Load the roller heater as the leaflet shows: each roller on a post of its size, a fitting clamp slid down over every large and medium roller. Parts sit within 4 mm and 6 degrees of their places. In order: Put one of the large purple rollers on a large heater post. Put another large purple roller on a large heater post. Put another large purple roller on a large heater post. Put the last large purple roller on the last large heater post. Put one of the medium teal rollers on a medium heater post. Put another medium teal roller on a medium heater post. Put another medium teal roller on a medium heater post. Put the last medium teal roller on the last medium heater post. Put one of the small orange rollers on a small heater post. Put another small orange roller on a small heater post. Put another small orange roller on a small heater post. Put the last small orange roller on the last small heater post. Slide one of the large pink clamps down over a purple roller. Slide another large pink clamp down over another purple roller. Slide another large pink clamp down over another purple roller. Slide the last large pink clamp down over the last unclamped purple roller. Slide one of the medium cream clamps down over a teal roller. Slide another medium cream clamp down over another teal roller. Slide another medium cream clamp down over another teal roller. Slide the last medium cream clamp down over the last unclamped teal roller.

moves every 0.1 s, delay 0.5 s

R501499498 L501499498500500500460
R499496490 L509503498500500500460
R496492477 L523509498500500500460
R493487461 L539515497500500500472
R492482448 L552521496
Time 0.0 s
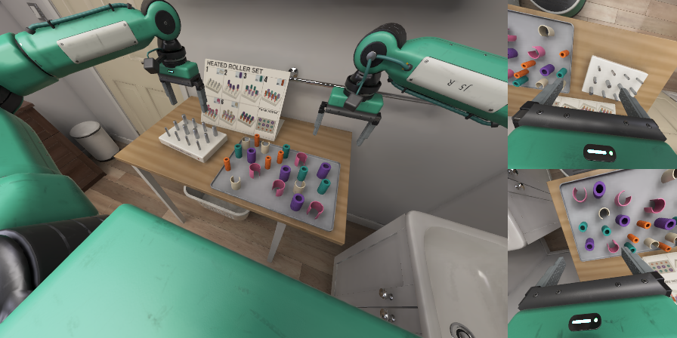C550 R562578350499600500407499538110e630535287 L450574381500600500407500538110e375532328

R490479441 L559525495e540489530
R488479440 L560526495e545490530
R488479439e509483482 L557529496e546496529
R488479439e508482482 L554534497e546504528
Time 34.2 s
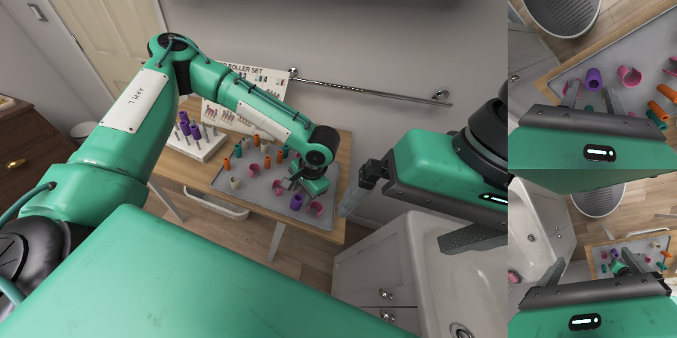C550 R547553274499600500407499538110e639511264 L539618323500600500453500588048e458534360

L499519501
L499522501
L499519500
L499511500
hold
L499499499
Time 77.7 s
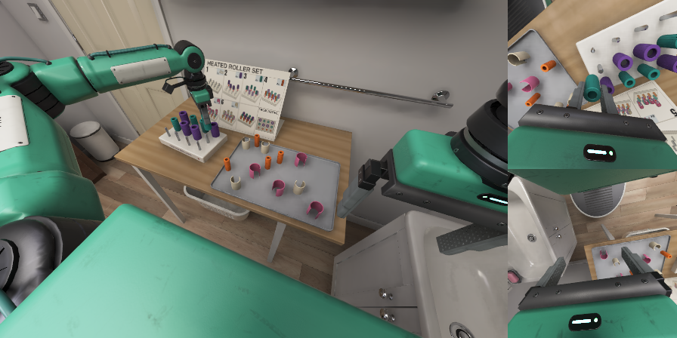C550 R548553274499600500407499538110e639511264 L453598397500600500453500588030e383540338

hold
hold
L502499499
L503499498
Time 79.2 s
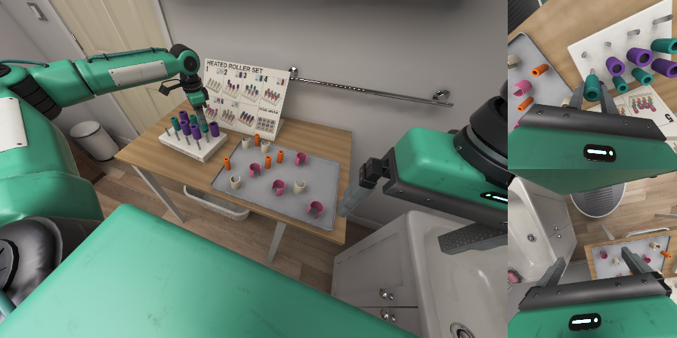C550 R548553274499600500407499538110e639511264 L450601399500600500453500588030e381541336

L501523499
L500523499
L501519499
L501510498
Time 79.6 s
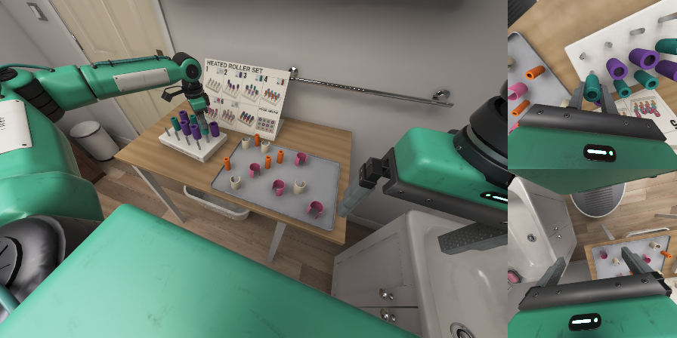C550 R548552274499600500407499538110e639511264 L450607399500600500453500588030e381543337

hold
hold
L500499499500500500511
hold
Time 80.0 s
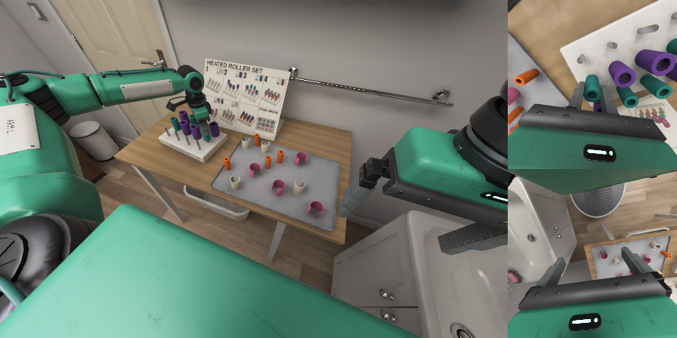C550 R548553274499600500407499538110e639511264 L450617399500600500453500588030e382546338

hold
hold
L501490498
L501474498e500490499
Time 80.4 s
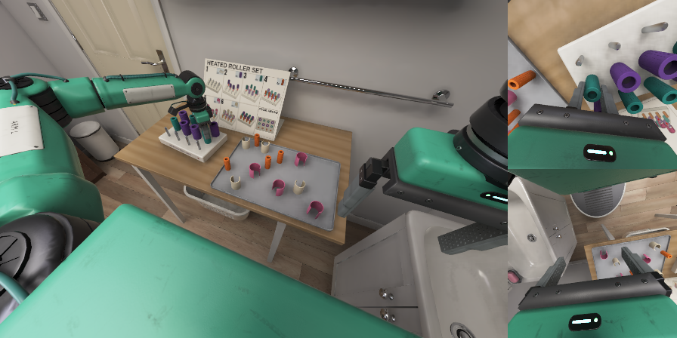C550 R548553274499600500407499538110e639511264 L450618399500600500453500588030e382546338

L506466491e499488498
L515469479e500491499
L524481468e501494500
L530493461e504496503
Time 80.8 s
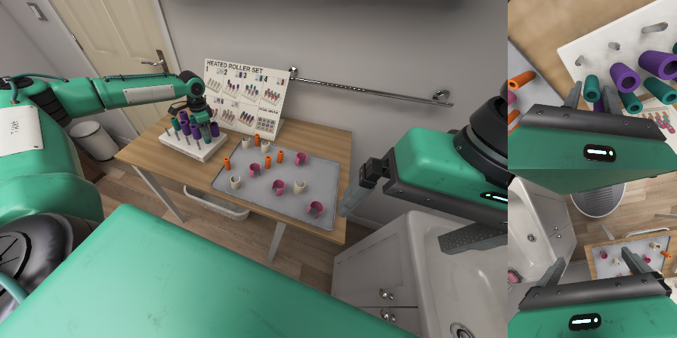C550 R548553274499600500407499538110e639511264 L450618399500600500453500588041e382546338

L533502457e506497505
L533508456
L531514459
L527520464
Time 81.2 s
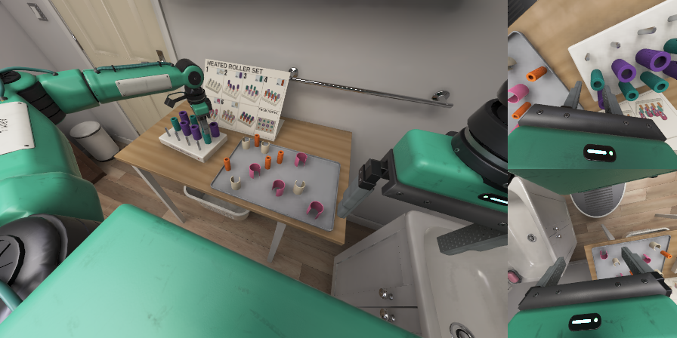C550 R548553274499600500407499538110e639511264 L454607393500600500453500588041e381542336

L520521473
L511519485
L505513493
L501506497
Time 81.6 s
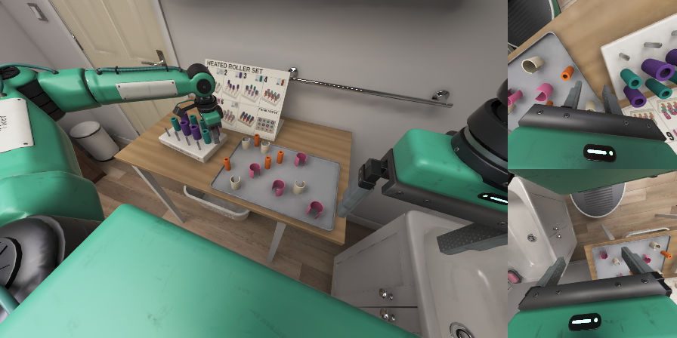C550 R548553274499600500407499538110e639511264 L466607378500600501453499588041e383541338

hold
hold
hold
L501509500e504500503
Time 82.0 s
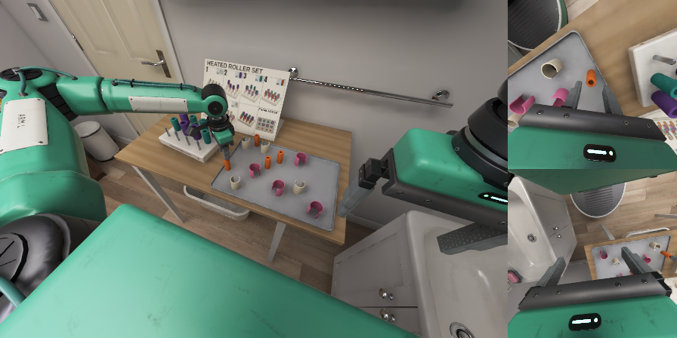C550 R548553274499600500407499538110e639511264 L475617367500600500453500588041e387544342

L501519501
L500522501
L500519500
L500510499
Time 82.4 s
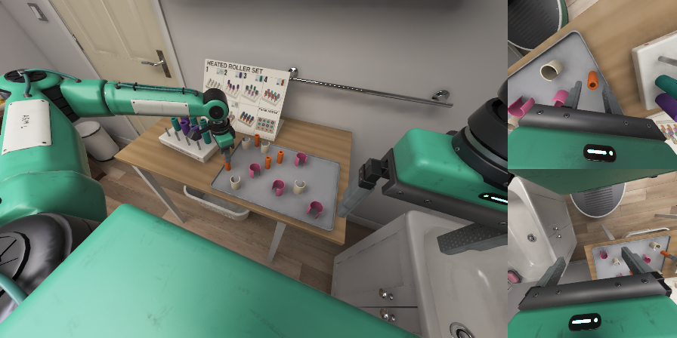C550 R548553274499600500407499538110e639511264 L475618366500600500453500588041e387545342

hold
hold
L500499499500500500478
hold
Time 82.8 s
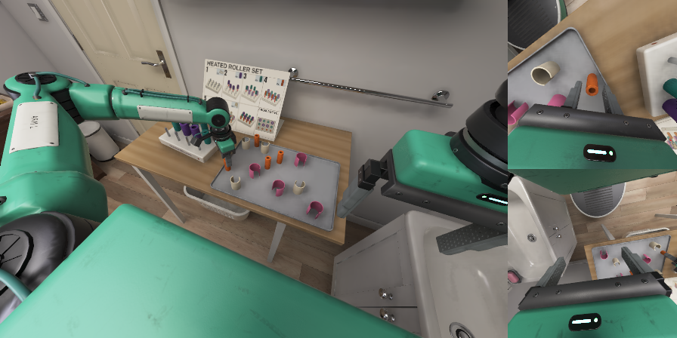C550 R548553274499600500407499538110e639511264 L475626367500600500453500588041e388546343

hold
hold
L500497498
L500489498500500500495
L500479499
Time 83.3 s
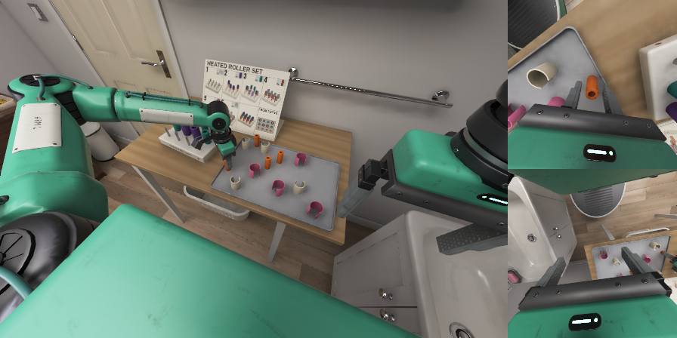C550 R548553274499600500407499538110e639511264 L475628367500600500453500588032e389547343

L500468499
L499460499e497485496
L493454503e494483493
L485452508
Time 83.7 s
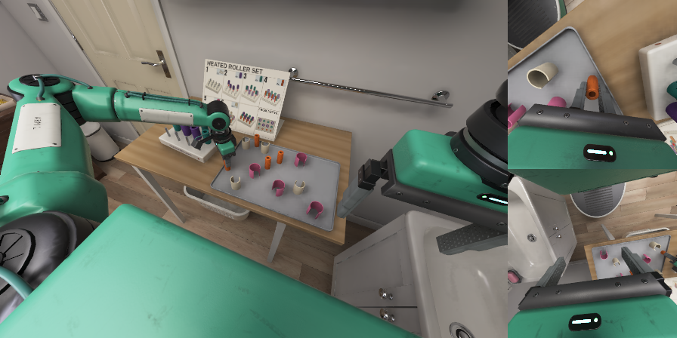C550 R548553274499600500407499538110e639511264 L475626367500600500453500588023e388547343

L470462516
L457475524
L449487529
L448494530e479505480
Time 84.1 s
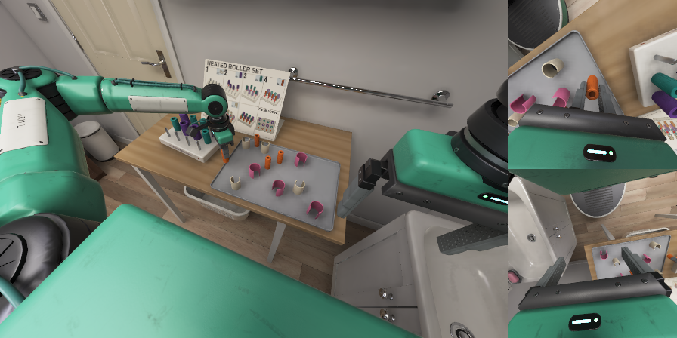C550 R548553274499600500407499538110e639511264 L474612367500600500453500588023e387543341

L448496530e483503482
L449495530
L449496529
L449496529
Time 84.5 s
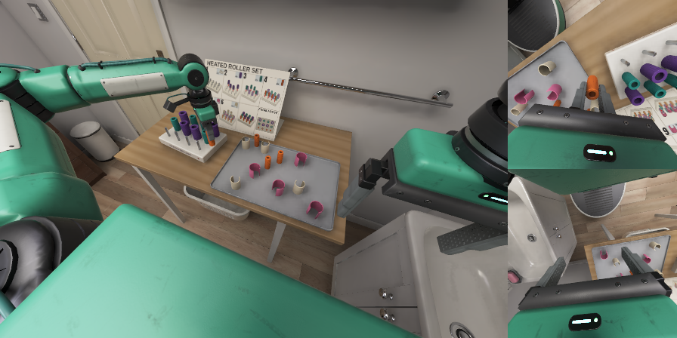C550 R548553274499600500407499538110e639511264 L460598376501600500453501588023e379541334

L448497530
L449497530
L451500529e500499500
L456504526e502497502
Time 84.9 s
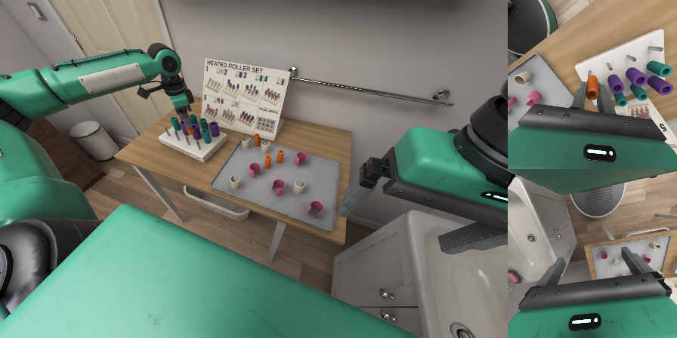C550 R548552274499600500407499538110e639511264 L435596391501600499453501588023e369544325

L468508519
L482510511
L493506504
hold
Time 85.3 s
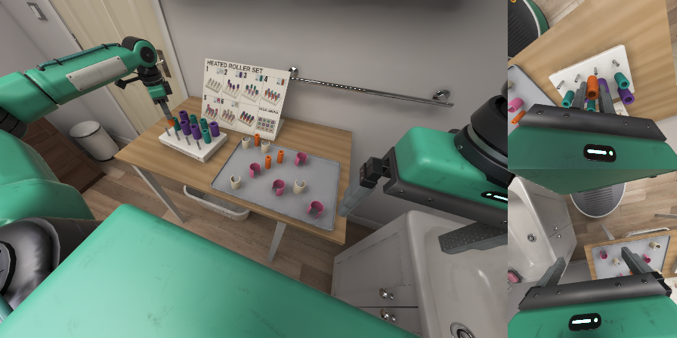C550 R548552274499600500407499538110e639511264 L415596402501600499453501588023e368545322

hold
hold
L501504500
L501510501
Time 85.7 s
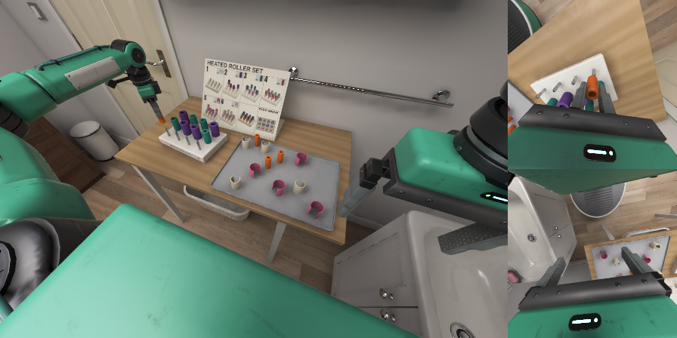C550 R548553274499600500407499538110e640511264 L403600409500600499453501588023e368545323

L501511500
L501510499
L501511498
L501512498
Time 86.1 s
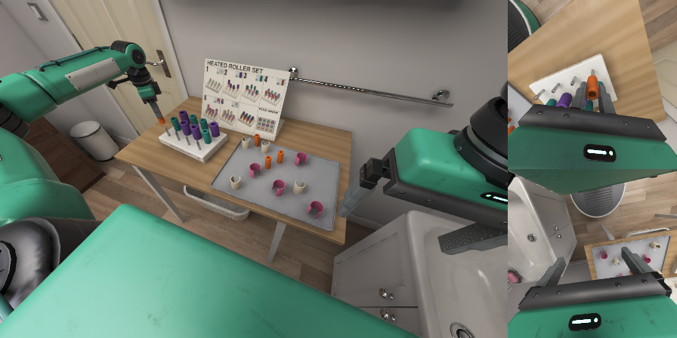C550 R548553274499600500407499538110e640511264 L403600409500600500453500588023e368545323

L500518499
L500523499
L501523499
L501519499
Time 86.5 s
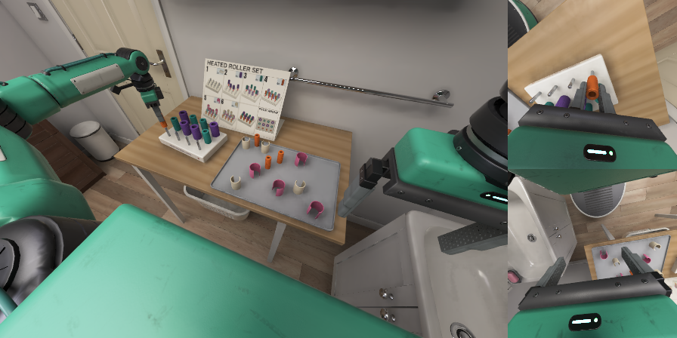C550 R548553274499600500407499538110e640511264 L403606410500600500453500588023e369547324

L501510499
hold
hold
hold
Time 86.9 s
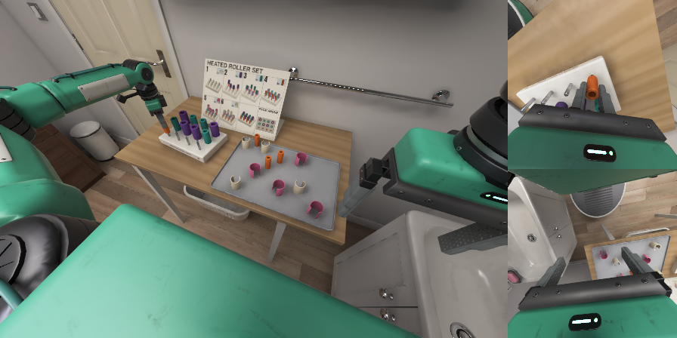C550 R548553274499600500407499538110e640511264 L403616410500600500453500588023e369549324

L500499498500500499511
hold
L501499499
hold
L501489499
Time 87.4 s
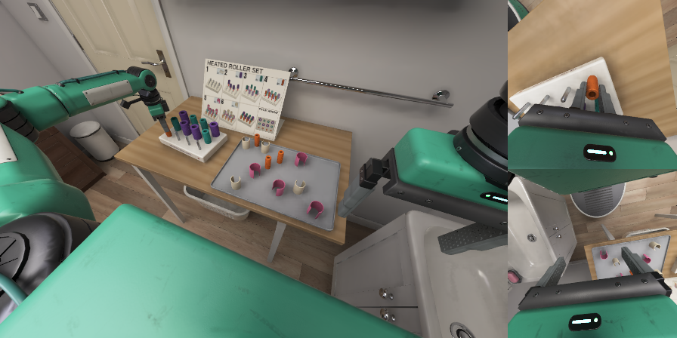C550 R548553274499600500407499538110e640511264 L403618410500600500453500588023e369549325

L500474498
L510465497e502489501
L528467496500502501500e508488509
L546477496500504501500e514491516
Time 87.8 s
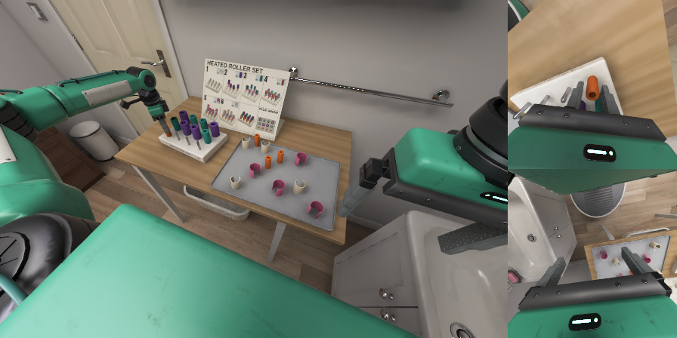C550 R548553274499600500407499538110e640511264 L403619410500600500453501588034e369549324

L557490496500506500500e518493520
L561498495500508500500e522493523
L562501494500509500500e525495525
L563502494500509500500e528493525
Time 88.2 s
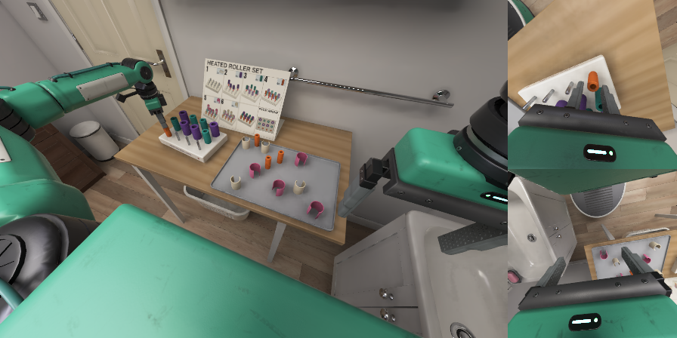C550 R548553274499600500407499538110e640511264 L405610409501600500453500588034e369547324

L563502494500510499500
L562500495500510499500
L562501495500510500500
L562502495500510500500e539495525
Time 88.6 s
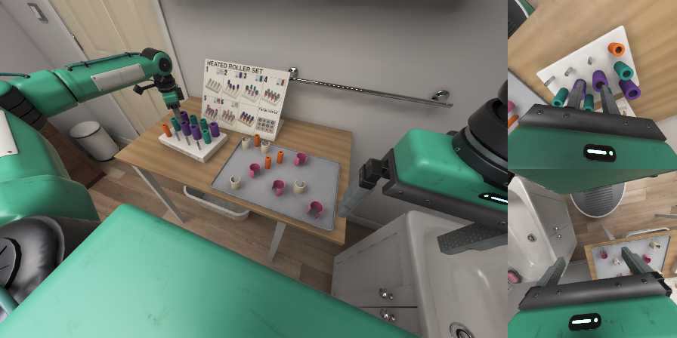C550 R548553274499600500407499538110e639511264 L430605408500600500463500593034e378543334

L562502494500509500500e542495524
L562502494501509500500e543498522
L562504494501510499500e546500521
L560508495500510499500e548502519
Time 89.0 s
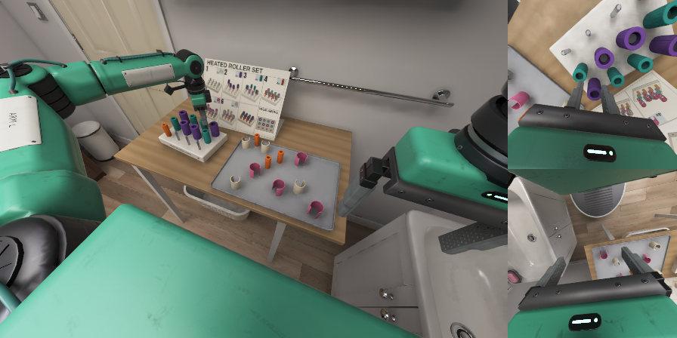C550 R548552274499600500407499538110e639511264 L457606407500600500476500597034e392541344

L555513495500509500500
L542518496500507500500
L524520497500504499500
L509516498501502499500
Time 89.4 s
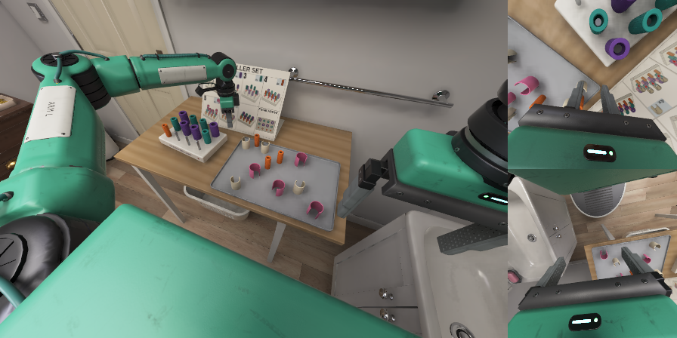C550 R547553274499600500407499538110e639511264 L483608405499600500490500600034e410540354

hold
hold
L499499499500500500500
L500499499
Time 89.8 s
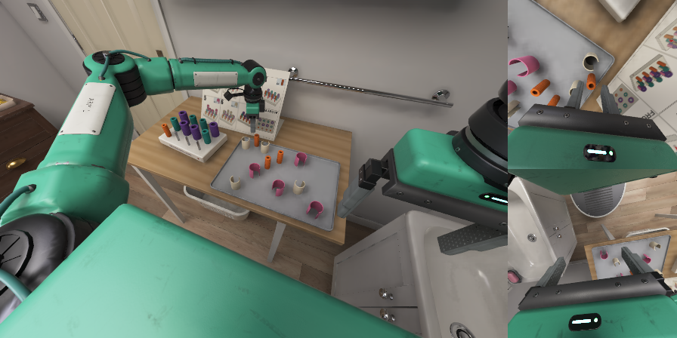C550 R547553274499600500407499538110e639511264 L503613404499600500502500600034e423542359

L500505500
L499514501
L499521501e506508502
L500522500
